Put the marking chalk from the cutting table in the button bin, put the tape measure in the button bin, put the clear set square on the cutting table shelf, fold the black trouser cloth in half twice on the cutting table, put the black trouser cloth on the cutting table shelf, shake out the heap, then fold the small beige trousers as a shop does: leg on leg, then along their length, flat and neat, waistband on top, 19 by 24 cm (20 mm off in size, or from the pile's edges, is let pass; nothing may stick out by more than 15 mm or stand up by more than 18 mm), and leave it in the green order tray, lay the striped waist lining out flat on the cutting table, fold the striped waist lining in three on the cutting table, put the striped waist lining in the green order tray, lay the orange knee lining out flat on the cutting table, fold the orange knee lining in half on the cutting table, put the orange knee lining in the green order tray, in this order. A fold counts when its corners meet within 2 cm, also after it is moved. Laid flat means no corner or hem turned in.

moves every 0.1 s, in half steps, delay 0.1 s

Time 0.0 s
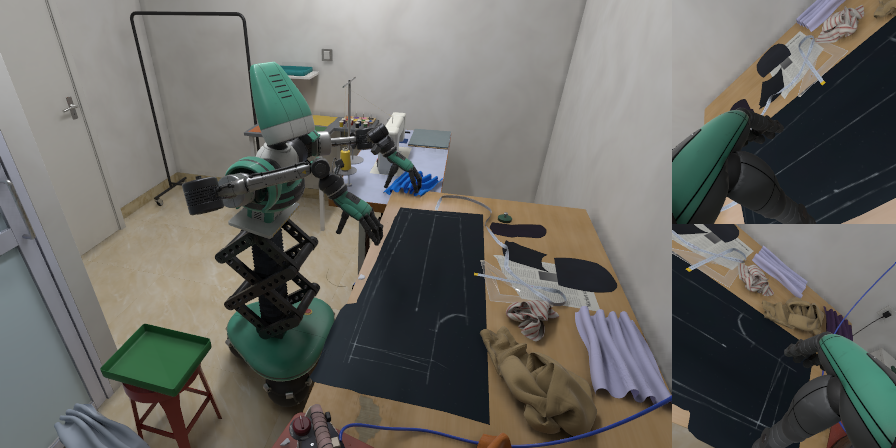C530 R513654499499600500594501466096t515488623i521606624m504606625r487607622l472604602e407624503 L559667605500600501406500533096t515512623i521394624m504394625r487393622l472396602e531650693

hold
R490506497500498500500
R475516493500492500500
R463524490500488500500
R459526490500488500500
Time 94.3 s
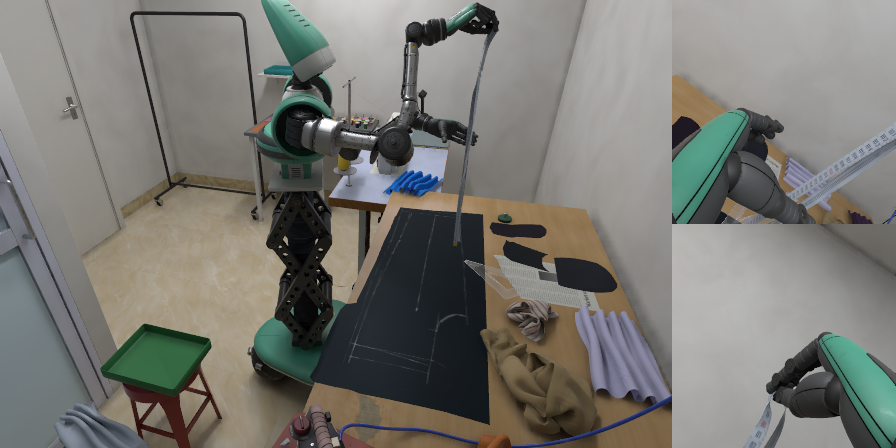C530 R610530575590542493542409496000t514544624i525546624m507551625r490543556l478542551e540600530 L605617596526526407404500473096t515512623i521394624m504394625r487393622l472396602e514654679

hold
hold
hold
hold
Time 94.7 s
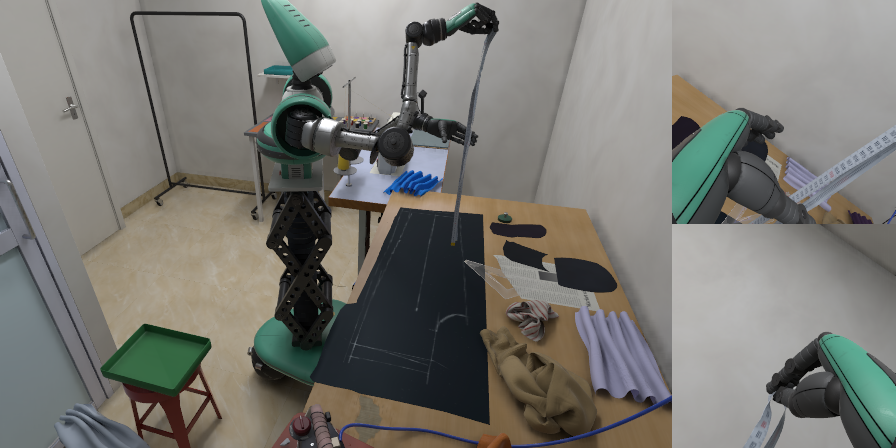C530 R610530575590542493542409496000t514544624i525546624m507551625r490543556l478542551e540600530 L605617596526526407404500473096t515512623i521394624m504394625r487393622l472396602e514654679

hold
hold
hold
hold
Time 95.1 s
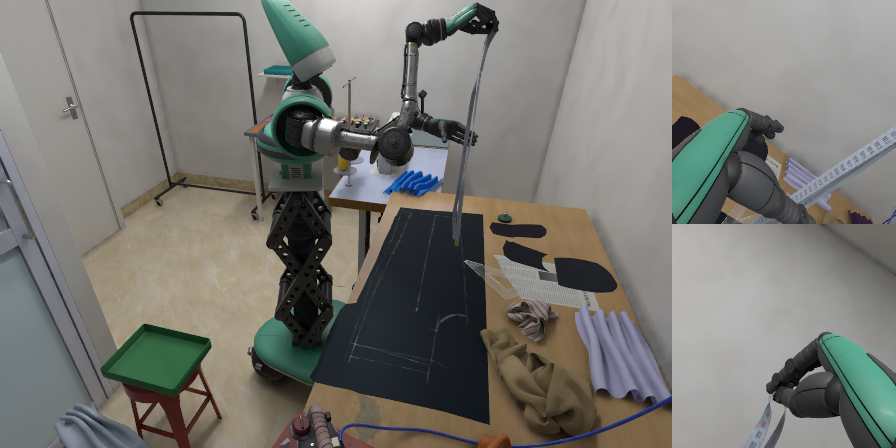C530 R610530575590542493542409496000t514544624i525546624m507551625r490543556l478542551e540600530 L605617596526526407404500473096t515512623i521394624m504394625r487393622l472396602e514654679

hold
hold
hold
hold
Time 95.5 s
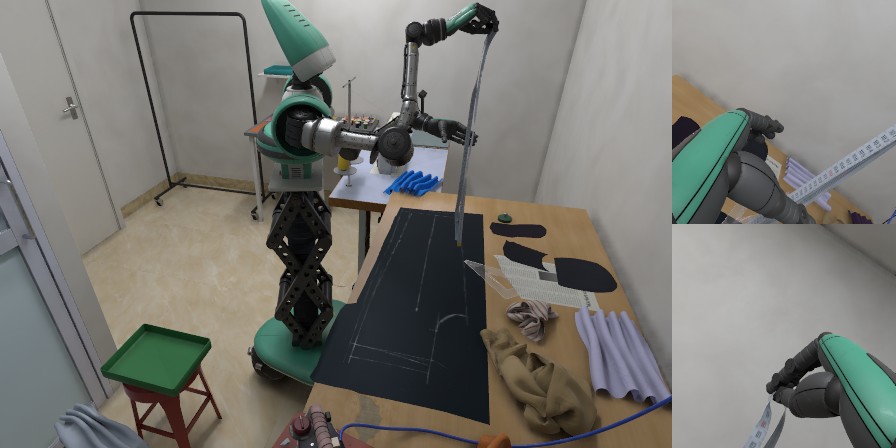C530 R610530575590542493542409496000t514544624i525546624m507551625r490543556l478542551e540600530 L605617596526526407404500473096t515512623i521394624m504394625r487393622l472396602e514654679

hold
hold
hold
hold
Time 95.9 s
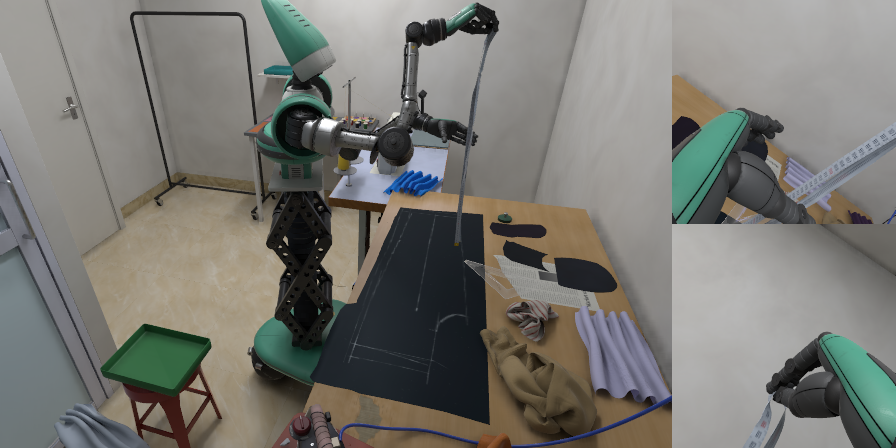C530 R610530575590542493542409496000t514544624i525546624m507551625r490543556l478542551e540600530 L605617596526526407404500473096t515512623i521394624m504394625r487393622l472396602e514654679

hold
hold
hold
hold
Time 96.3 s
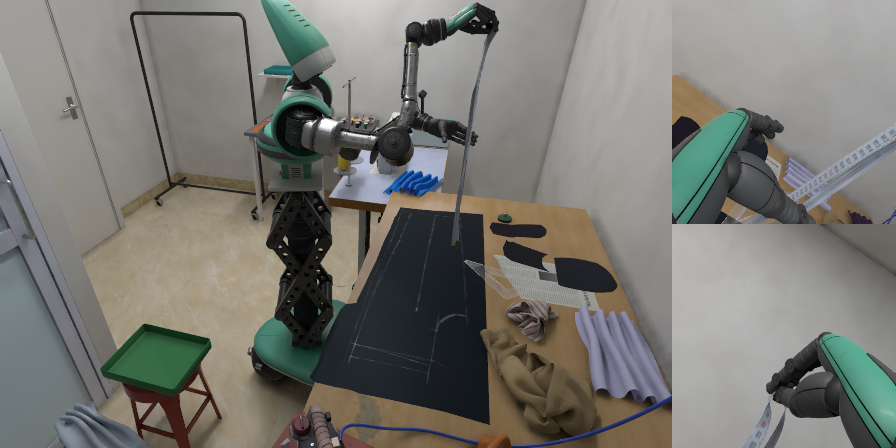C530 R610530575590542493542409496000t514544624i525546624m507551625r490543556l478542551e540600530 L605617596526526407404500473096t515512623i521394624m504394625r487393622l472396602e514654679

hold
hold
hold
hold
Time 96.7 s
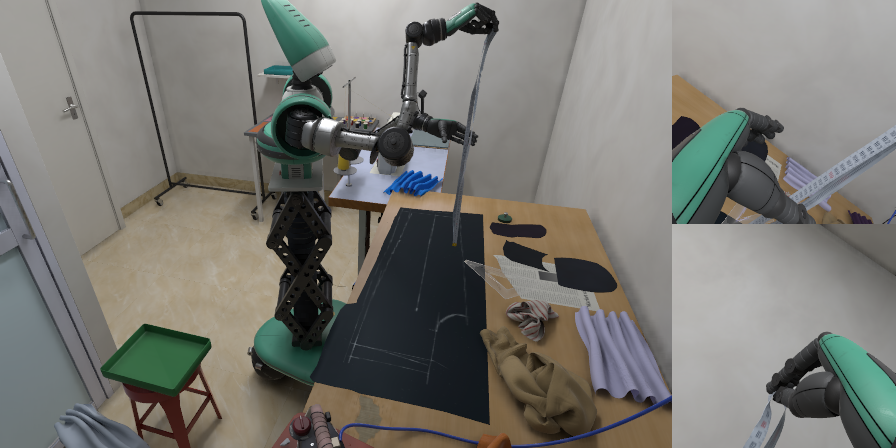C530 R610530575590542493542409496000t514544624i525546624m507551625r490543556l478542551e540600530 L605617596526526407404500473096t515512623i521394624m504394625r487393622l472396602e514654679

hold
hold
hold
L503502486e508494501
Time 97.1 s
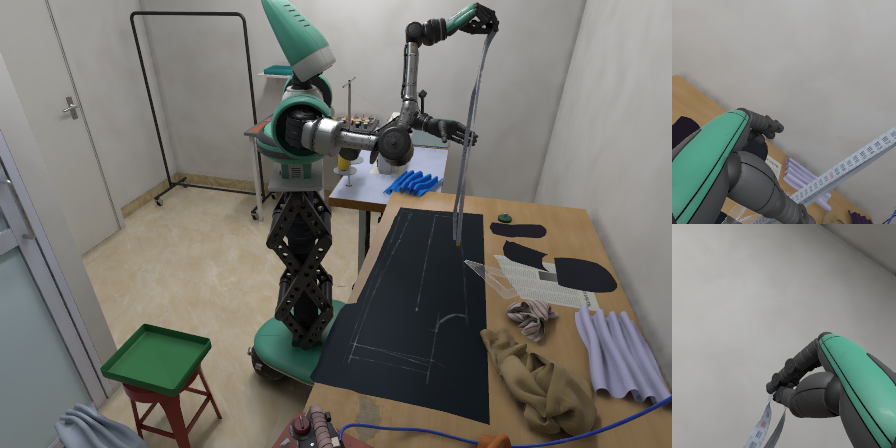C530 R610530575590542493542409496000t514544624i525546624m507551625r490543556l478542551e540600530 L605617596526526407404500473096t515512623i521394624m504394625r487393622l472396602e514654679

L505504469e518486502
L509508453e526478499
L512512440e531474493
L511512432e535472486
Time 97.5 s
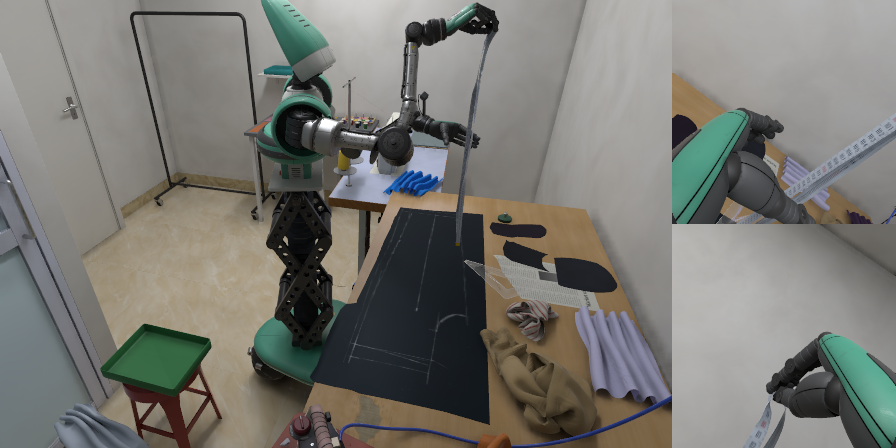C530 R610530575590542493542409496000t514544624i525546624m507551625r490543556l478542551e540600530 L606618591526526407404500473096t515512623i521394624m504394625r487393622l472396602e517651679

L511512432e534472478
L511510434e526480463
L511510436e515488452
L508510447
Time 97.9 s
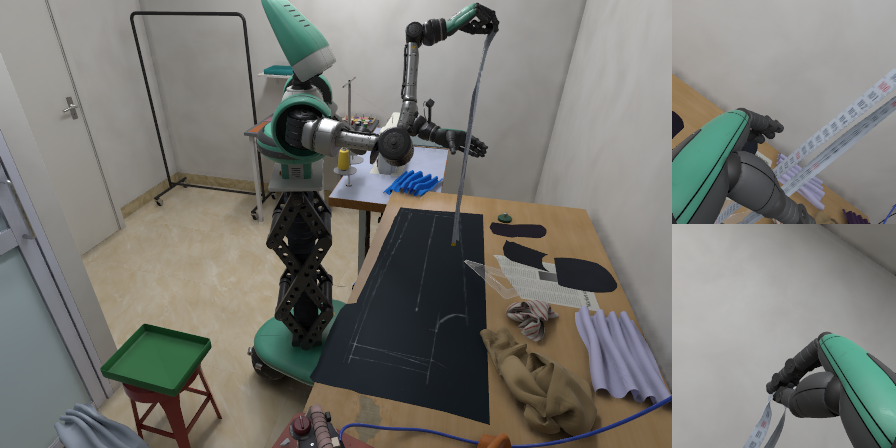C530 R610530575590542493542409496000t514544624i525546624m507551625r490543556l478542551e540600530 L609621576526526407404500473096t515512623i521394624m504394625r487393622l472396602e523646674

L506506463
L504504481
hold
hold
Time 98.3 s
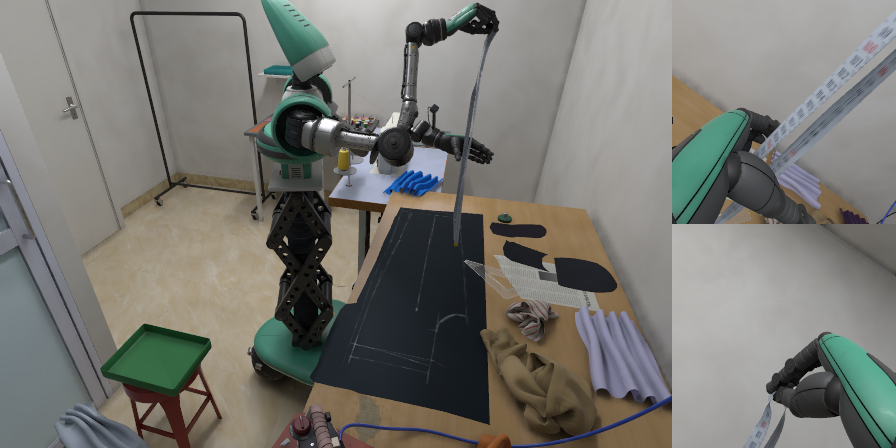C530 R610530575590542493542409496000t514544624i525546624m507551625r490543556l478542551e540600530 L610622568526526407404500473096t515512623i521394624m504394625r487393622l472396602e525645667

hold
hold
hold
hold
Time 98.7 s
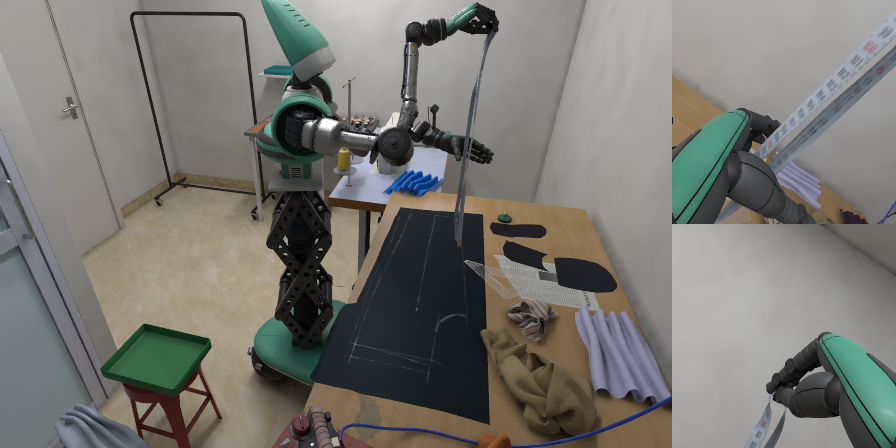C530 R610530575590542493542409496000t514544624i525546624m507551625r490543556l478542551e540600530 L610622568526526407404500473096t515512623i521394624m504394625r487393622l472396602e525645667

Lt500498501i500502501m500503500r500503500l500502501
Lt500496501i500505501m500505500r500505500l500503502
Lt500496501m500505500r500505500
Lt500494501i500506500m500505500r500505500
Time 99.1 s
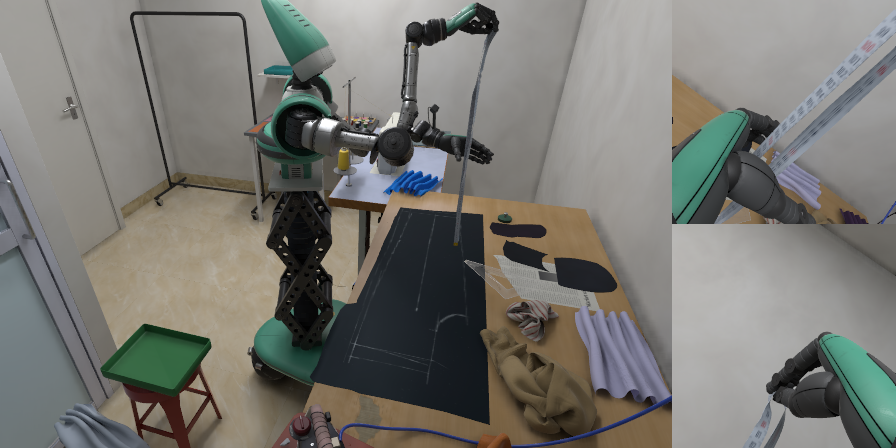C530 R610530575590542493542409496000t514544624i525546624m507551625r490543556l478542551e540600530 L610622568526526407404500473096t515510624i521397625m504396625r488396622l472397603e525645667

Lt500494500i500505500m500505500r500505500l500503502
Lt500495500i500505500m500505500r500505500l500504502
Lt500496500i500505500m500505500r500505500
Lt500495500i500505500m500505500r500505500
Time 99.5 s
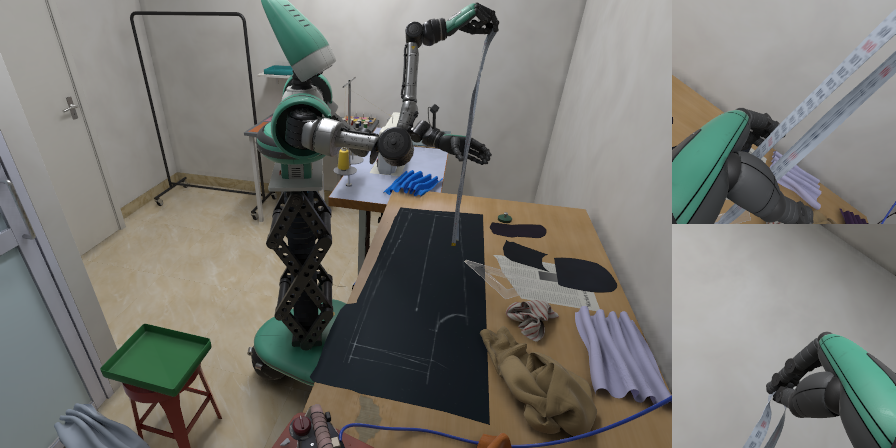C530 R610530575590542493542409496000t514544624i525546624m507551625r490543556l478542551e540600530 L610622568526526407404500473084t515503624i521404625m504403625r488402622l472401605e525645667

Lt500495500i500505500m500505500r500505500l500502501
Lt500495500i500505500m500505500r500505500
Lt500495500i500505500m500505500r500505500l500502501
Lt500495500i500505500m500505500r500505500l501503501
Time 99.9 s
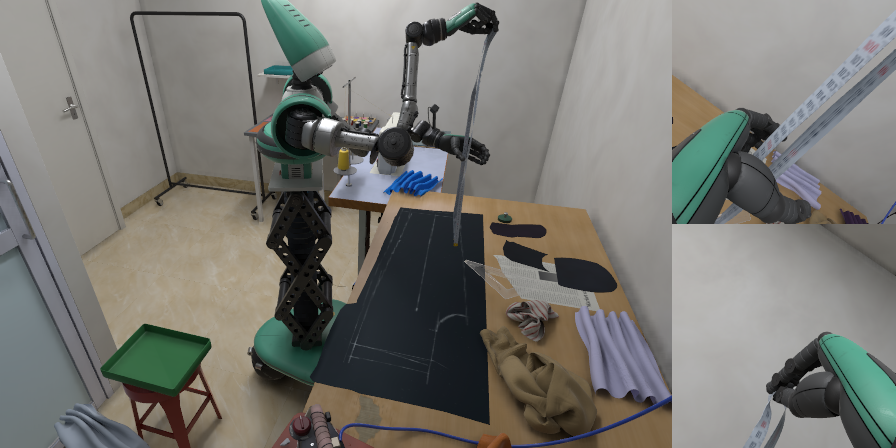C530 R610530575590542493542409496000t514544624i525546624m507551625r490543556l478542551e540600530 L610622568526526407404500473073t515497624i521410625m504409625r488408622l472403606e525645667

Lt500495500i500505500m500505500r500505500l501504502
Lt500496500i500505500m500505500r500505500
Lt500496500i500505500m500505500r500505500l500504502
Lt500496500i500505500m500505500r500505500l500505501
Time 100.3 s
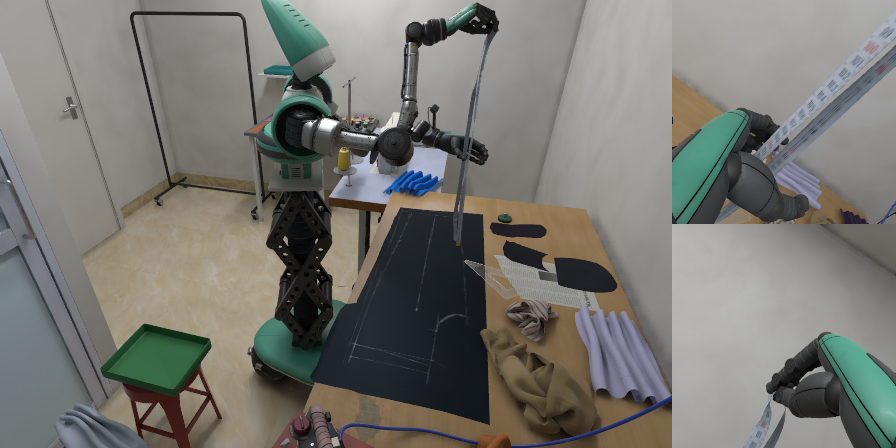C530 R610530575590542493542409496000t514544624i525546624m507551625r490543556l478542551e540600530 L610622568526526407404500473061t515492624i521416625m504415625r488415622l473407608e525645667

Lt500496500i500505500m500505500r500505500l500505501
Lt500496500i500505500m500505500r500505500l500505500
Lt500496500i500505500m500505500r500505500l500505500
Lt500496500i500505500m500505500r500505500
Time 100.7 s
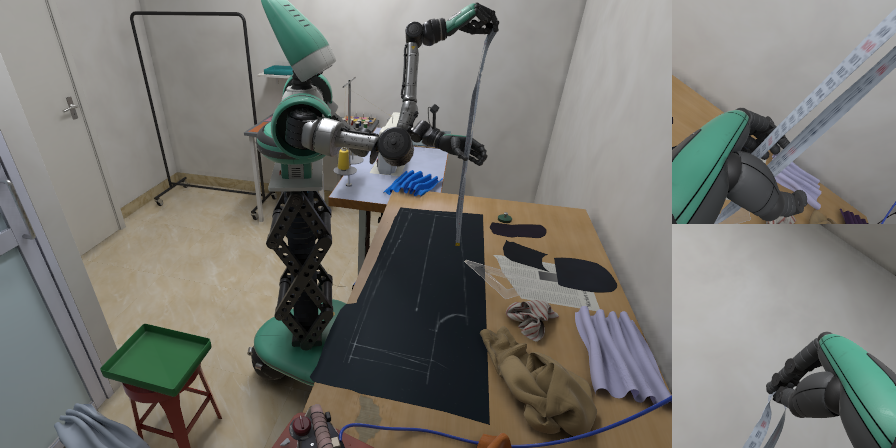C530 R610530575590542493542409496000t514544624i525546624m507551625r490543556l478542551e540600530 L610622568526526407404500473051t515487624i521422625m504421625r488421622l473414609e525645667

Lt500496500i500505500m500505500r500505500l500504500
Lt500496500i500505500m500505500r500505500l500504500
Lt500496500i500505500m500505500r500505500l500504500
Lt500496500i500505500m500505500r500505500l500504500
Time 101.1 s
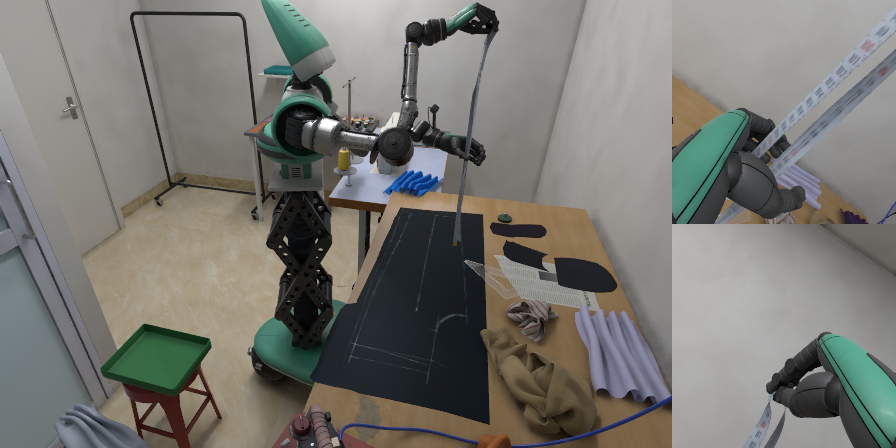C530 R610530575590542493542409496000t514544624i525546624m507551625r490543556l478542551e540600530 L610622568526526407404500473040t515483624i521429625m504427625r488427622l473420609e525645667

Lt500496500i500505500m500505500r500505500l500504500
Lt500496500i500505500m500505500r500505500l500504500
Lt499495500i500505500m500505500r500505500l500504500
Lt499495500i500505500m500505500r500505500l500504500
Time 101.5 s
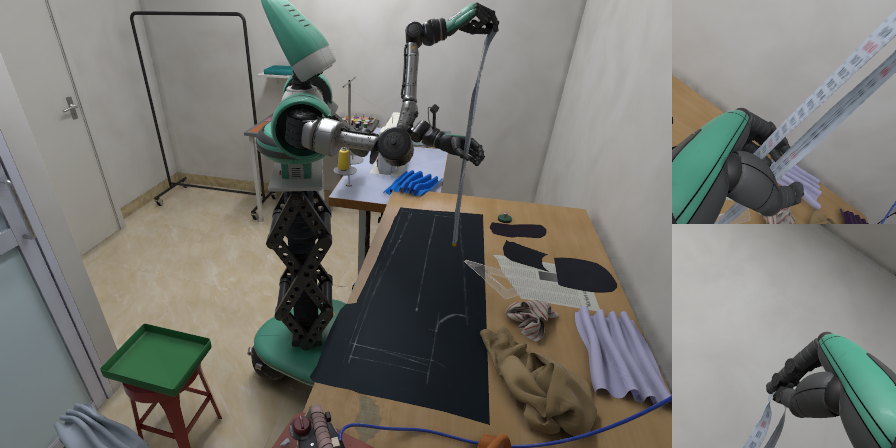C530 R610530575590542493542409496000t514544624i525546624m507551625r490543556l478542551e540600530 L610622568526526407404500473031t516479624i521434625m504432625r488432622l473424609e525645667

Lt500495500i500505500m500505500r500505500l500505500
Lt500495500i500505500m500505500r500505500l500505500
Lt500495500i500505500m500505500r500505500l500505500
Lt500495500i500505500m500505500r500505500l500505500
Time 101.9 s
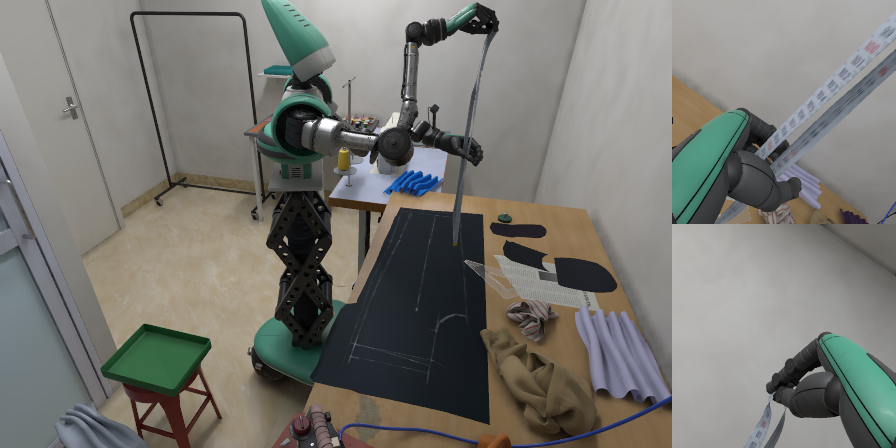C530 R610530575590542493542409496000t514544624i525546624m507551625r490543556l478542551e540600530 L610622568526526407404500473017t515473625i521441625m504439625r488439622l473430609e525645667

Lt500495500i500505500m500505500r500505500l500505500
Lt500495500i500506500m500505500r500505500l500505500
Lt500495500m500505500r500505500l500505500
Lt500495500m500504500r500504500l500505500
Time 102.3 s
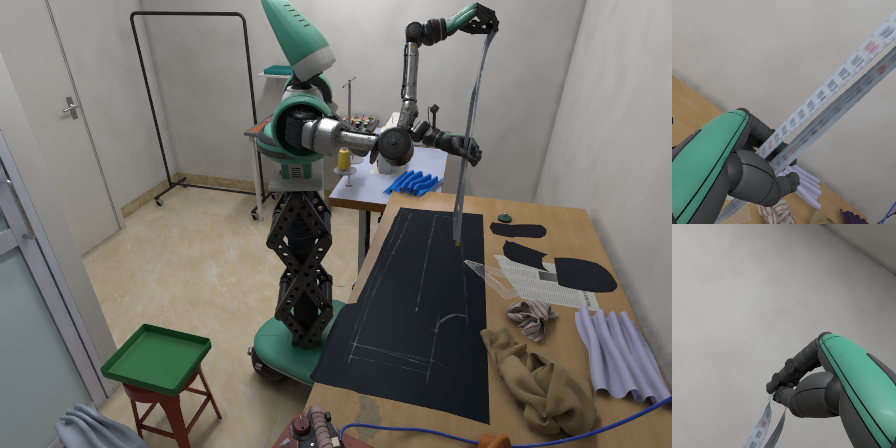C530 R610530575590542493542409496000t514544624i525546624m507551625r490543556l478542551e540600530 L610622568526526407404500473006t515467625i521447626m504445626r488445622l473436609e525645667

Lt500495500l500505500
Lt500495500l500505500
Lt500494500i500504499m500505500r500504500l500505500
Lt500494500l500505500
